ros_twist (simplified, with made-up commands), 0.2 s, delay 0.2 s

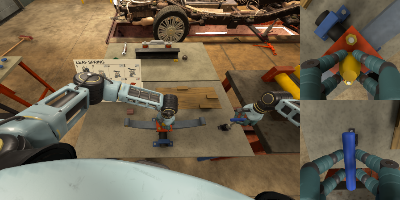R 476 -446 164, 1 0 -100, 98 20 1, 11, tips 19 -14 130, 19 13 131, -19 15 130, -19 -13 130. L 371 -20 154, 2 0 -100, -54 -84 -1, 6, tips 18 11 130, 19 -12 129, -19 -11 130, -19 11 129. Base. Head 12 57. Camera 120 11 775, 53 11 -84, 20 -98 0

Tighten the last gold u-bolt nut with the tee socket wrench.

right_twist: {linear: {x: -0.002, y: 0.001, z: 0.002}, angular: {x: 0.00, y: 0.00, z: 0.00}}
right_gripper: {position: 0.000}
right_thumb: {thumb_x: 0.000, thumb_y: 0.000, thumb_z: 0.000}
right_index: {index_x: 0.000, index_y: 0.000, index_z: 0.000}
right_middle: {middle_x: 0.000, middle_y: 0.000, middle_z: 0.000}
right_ring: {ring_x: 0.000, ring_y: 0.000, ring_z: 0.000}
left_twist: {linear: {x: -0.001, y: 0.000, z: -0.025}, angular: {x: 0.00, y: 0.00, z: 0.00}}
left_gripper: {position: 0.000}
left_thumb: {thumb_x: 0.000, thumb_y: 0.000, thumb_z: 0.000}
left_index: {index_x: 0.000, index_y: 0.000, index_z: 0.000}
left_middle: {middle_x: 0.000, middle_y: 0.000, middle_z: 0.000}
left_ring: {ring_x: 0.000, ring_y: 0.000, ring_z: 0.000}
cmd_vel: {linear: {x: 0.000, y: 0.000}, angular: {z: 0.00}}
head: {pan: 0.00, tilt: 0.00}
